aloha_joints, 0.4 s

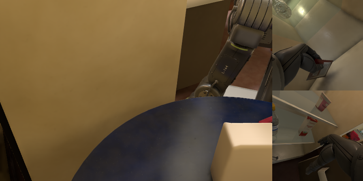R joints 156 8 -117 111 111 -61 91, 408 45 826, 0 0 -100, 100 0 0, 81, tips 13 -10 103, 18 89 104, 3 90 105, -11 90 102, -24 88 86. L joints 8 2 -10 40 61 67 -39, 492 324 297, 62 60 -51, -37 -35 -86, 6, tips 13 -26 104, 18 -45 105, 3 -44 105, -10 -45 101, -23 -42 92. Torso joints 360. Camera 140 1031 1157, 25 -73 -64, -94 -33 1
[0.143, 0.031, -0.173, 0.698, 1.059, 1.170, -0.672, 0.07, 0.013, -0.026, 0.104, 0.018, -0.045, 0.105, 0.003, -0.044, 0.105, -0.010, -0.045, 0.101, -0.023, -0.042, 0.092, 2.714, 0.139, -2.046, 1.938, 1.944, -1.060, 1.581, 1.00, 0.013, -0.010, 0.103, 0.018, 0.089, 0.104, 0.003, 0.090, 0.105, -0.011, 0.090, 0.102, -0.024, 0.088, 0.086, 0.360]

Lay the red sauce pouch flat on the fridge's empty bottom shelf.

[0.048, -0.004, -0.093, 0.885, 1.180, 0.949, -0.841, 0.00, 0.013, -0.036, 0.101, 0.017, -0.040, 0.104, 0.004, -0.039, 0.102, -0.010, -0.045, 0.101, -0.023, -0.041, 0.092, 2.713, 0.138, -2.047, 1.937, 1.944, -1.060, 1.580, 1.00, 0.013, -0.010, 0.103, 0.018, 0.089, 0.104, 0.003, 0.090, 0.105, -0.011, 0.090, 0.102, -0.024, 0.088, 0.086, 0.360]
